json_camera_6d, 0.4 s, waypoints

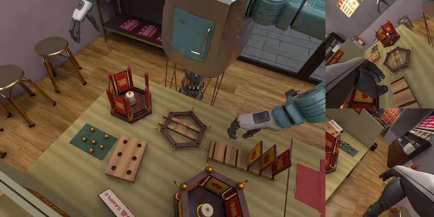R -346 -342 827, -3 60 80, -66 59 -47, 96, tips 15 -12 123, 24 105 124, 6 106 125. L 260 88 600, -2 61 80, 99 9 -4, 19, tips 15 -30 124, 24 -64 126, 6 -64 125. Base. Camera 1500, 3 -60 -80
{"right": {"position": [-0.346, -0.342, 0.827], "rotation": [0.754, 0.536, -0.379, -0.656, 0.593, -0.467], "gripper": 0.096, "thumb": [0.015, -0.012, 0.123], "index": [0.024, 0.105, 0.124], "middle": [0.006, 0.106, 0.125]}, "left": {"position": [0.260, 0.088, 0.600], "rotation": [0.102, -0.790, 0.605, 0.995, 0.095, -0.044], "gripper": 0.019, "thumb": [0.015, -0.030, 0.124], "index": [0.024, -0.064, 0.126], "middle": [0.006, -0.064, 0.125]}, "base": [0.000, 0.000, 0.000]}

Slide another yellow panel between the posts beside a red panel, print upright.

{"right": {"position": [-0.346, -0.342, 0.827], "rotation": [0.754, 0.537, -0.378, -0.656, 0.593, -0.467], "gripper": 0.096, "thumb": [0.015, -0.012, 0.123], "index": [0.024, 0.105, 0.124], "middle": [0.006, 0.106, 0.125]}, "left": {"position": [0.339, 0.122, 0.590], "rotation": [0.329, -0.749, 0.575, 0.944, 0.277, -0.179], "gripper": 0.019, "thumb": [0.015, -0.029, 0.125], "index": [0.023, -0.064, 0.126], "middle": [0.006, -0.064, 0.125]}, "base": [0.000, 0.000, 0.000]}
